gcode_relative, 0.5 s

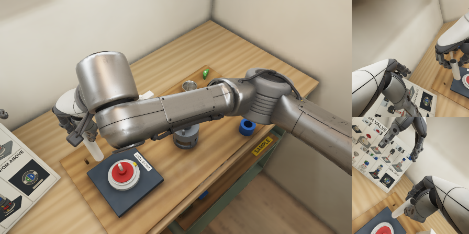R 622 153 1027, 1 1 -100, 87 50 1, 15, tips 16 36 133, 26 67 135, 7 66 135, -11 45 61. L 655 309 1091, 0 0 -100, -94 34 0, 104, tips 9 10 133, 25 -112 135, 6 -113 135, -11 -113 131. Base. Camera 257 125 1491, 52 -29 -80, -52 -86 -2

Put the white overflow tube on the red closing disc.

T1 G91 G1 X-44.9 Y-33.7 Z12.2 A0.0 B0.0 C0.0 S0.0
T1 M100 (ring) 0.0 1.4 -0.2
T2 G91 G1 X-0.1 Y-0.3 Z0.2
